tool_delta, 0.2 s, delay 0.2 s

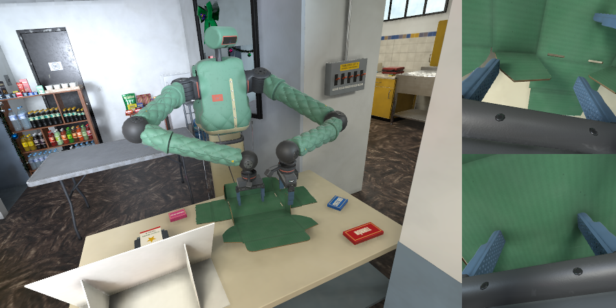R 29 661 971, 0 100 0, -99 0 -16, 100. L 179 594 902, -1 99 10, -13 -10 99, 102. Base. Camera 676, -4 39 92, 100 10 0

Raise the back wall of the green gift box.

R499501509500500500501 L503542489498500500498 B500500500
